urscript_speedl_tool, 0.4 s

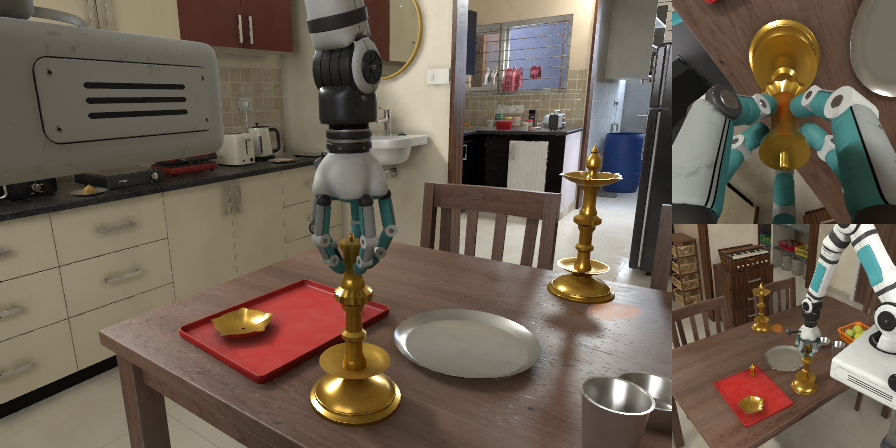R 16 212 629, 0 100 0, 86 0 -51, 29, tips 0 -23 147, 21 -7 146, 13 18 146, -13 18 146, -21 -7 146. Base. Camera 430, -1 25 97, 100 3 0

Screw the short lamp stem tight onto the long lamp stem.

speedl(in_tool([-0.001, 0.001, -0.002, 0.00, 0.00, -1.95]), a=5)
rq_move(208)
set_thumb([0.000, 0.000, 0.000])
set_index([0.000, 0.000, 0.000])
set_middle([0.000, 0.000, 0.000])
set_ring([0.000, 0.000, 0.000])
set_little([0.000, 0.000, 0.000])
set_base([0.000, 0.000, 0.000])
